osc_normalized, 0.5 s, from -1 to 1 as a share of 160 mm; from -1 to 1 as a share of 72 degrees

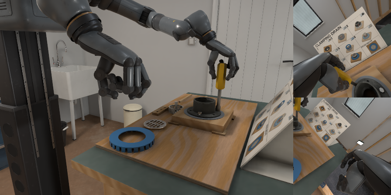R 481 -203 205, 1 0 -100, 99 16 1, 9, tips 17 29 107, 25 64 109, 6 44 75, -13 40 67. L 624 258 192, 1 -1 -100, -100 2 -1, 33, tips 17 -22 124, 26 -71 125, 6 -72 125, -13 -40 66. Base. Camera 690 -535 319, -41 87 -27, 91 42 0

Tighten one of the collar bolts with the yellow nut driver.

[0.000, 0.000, 0.000, 0.000, 0.000, 0.000, 0.81, 0.000, 0.000, 0.000, 0.000, 0.000, 0.000, 0.000, 0.000, 0.000, 0.000, 0.000, 0.000, 0.019, 0.012, 0.006, -0.009, -0.002, 0.773, 0.32, 0.000, 0.000, 0.000, 0.000, 0.000, 0.000, 0.000, 0.000, 0.000, 0.000, 0.000, 0.000, 0.000, 0.000, 0.000]
